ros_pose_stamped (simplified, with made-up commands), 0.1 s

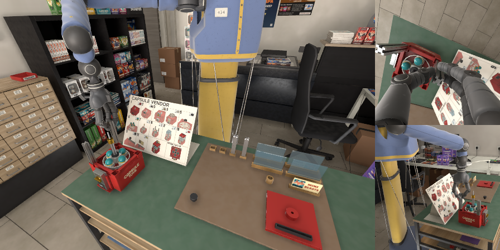R 587 -603 226, -2 0 -100, -100 8 2, 7, tips 0 -16 177, 15 9 175, -15 18 178. Base. Camera 1244 -208 650, -84 -4 -55, -3 100 -2
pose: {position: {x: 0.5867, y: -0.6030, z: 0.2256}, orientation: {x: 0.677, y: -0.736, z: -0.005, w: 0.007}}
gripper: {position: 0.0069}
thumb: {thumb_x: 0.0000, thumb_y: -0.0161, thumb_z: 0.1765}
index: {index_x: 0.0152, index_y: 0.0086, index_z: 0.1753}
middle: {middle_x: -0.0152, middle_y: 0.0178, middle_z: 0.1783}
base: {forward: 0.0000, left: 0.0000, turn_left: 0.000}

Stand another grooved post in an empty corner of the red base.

pose: {position: {x: 0.5863, y: -0.6027, z: 0.2192}, orientation: {x: 0.677, y: -0.736, z: -0.002, w: 0.005}}
gripper: {position: 0.0000}
thumb: {thumb_x: 0.0000, thumb_y: -0.0091, thumb_z: 0.1735}
index: {index_x: 0.0152, index_y: 0.0087, index_z: 0.1752}
middle: {middle_x: -0.0152, middle_y: 0.0062, middle_z: 0.1737}
